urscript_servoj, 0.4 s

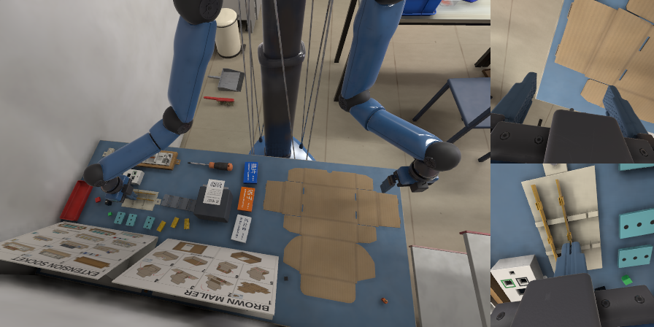R joints 58 23 66 0 -90 -137, 342 -636 27, 0 0 -100, 98 -18 0, 1. L joints 25 -1 113 0 -112 -25, 388 360 107, 0 0 -100, 0 -100 0, 94. Torso joints 744. Base. Camera 666 -86 921, -44 -8 -89, 2 99 -10
servoj([1.0142, 0.4095, 1.1516, -0.0005, -1.5629, -2.3993]) # right
rq_move(253) # right
servoj([0.4382, -0.0153, 1.9724, 0.0002, -1.9569, -0.4381]) # left
rq_move(0) # left
set_torso([0.744])
set_base([0.000, 0.000, 0.0000])

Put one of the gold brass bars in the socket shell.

servoj([1.0185, 0.4015, 1.2078, -0.0004, -1.6111, -2.4037]) # right
rq_move(255) # right
servoj([0.4393, -0.0159, 1.9731, 0.0006, -1.9568, -0.4391]) # left
